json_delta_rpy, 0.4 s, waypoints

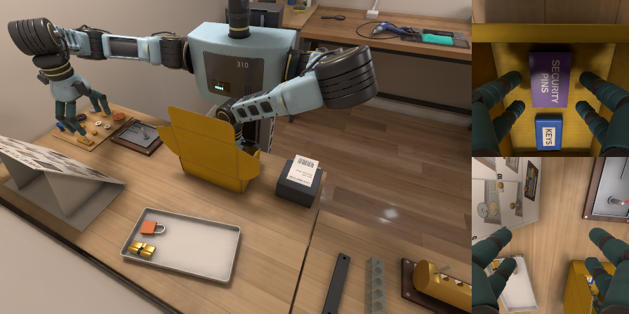R 410 -332 256, 1 0 -100, -100 0 -1, 79, tips 19 -48 131, 19 48 131, -19 48 131, -19 -48 131. L 267 48 44, 0 0 -100, 99 -10 0, 59, tips 19 38 131, 19 -37 131, -19 -37 131, -19 38 131. Base. Camera 738 249 647, -62 -25 -74, -35 94 -3

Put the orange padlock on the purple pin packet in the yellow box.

{"right": {"position": {"x": 32.7, "y": 57.5, "z": -23.2}, "rotation": {"roll": -0.2, "pitch": -0.1, "yaw": 0.0}, "grip": 0.46, "thumb": {"thumb_x": 0.0, "thumb_y": 13.7, "thumb_z": 0.0}, "index": {"index_x": 0.0, "index_y": -13.2, "index_z": 0.0}, "middle": {"middle_x": 0.0, "middle_y": -13.2, "middle_z": 0.0}, "ring": {"ring_x": 0.0, "ring_y": 13.2, "ring_z": 0.0}}, "left": {"position": {"x": -0.4, "y": 3.3, "z": 67.1}, "grip": 0.44, "thumb": {"thumb_x": 0.0, "thumb_y": -4.0, "thumb_z": 0.0}, "index": {"index_x": 0.0, "index_y": 4.5, "index_z": 0.0}, "middle": {"middle_x": 0.0, "middle_y": 4.5, "middle_z": 0.0}, "ring": {"ring_x": 0.0, "ring_y": -4.5, "ring_z": 0.0}}, "base": {"forward": 0.7, "left": -0.3, "turn_left": 0.0}}
